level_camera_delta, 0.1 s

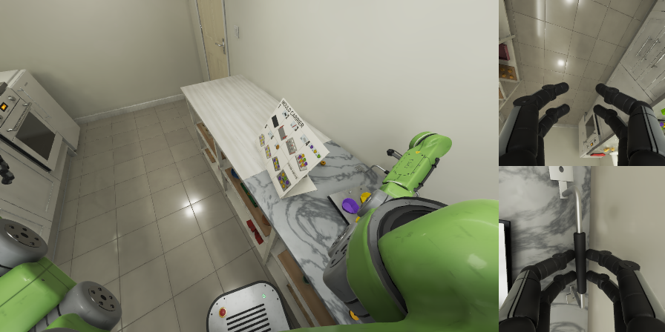R 666 602 452, 30 94 18, 80 -35 48, 13, tips 18 -16 146, 18 13 145, -18 13 145, -18 -15 145. L -691 357 257, -28 94 20, -71 -6 -71, 38, tips 18 27 146, 18 -27 147, -18 -26 146, -18 26 146. Base. Head -17 49. Camera 682, 0 76 66, 100 0 0

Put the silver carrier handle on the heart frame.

R500501500500500500487t500532481i500459471m500459471r500543470 L500500500500500500499t500500500i500500499m500500500r500500500 B500500500
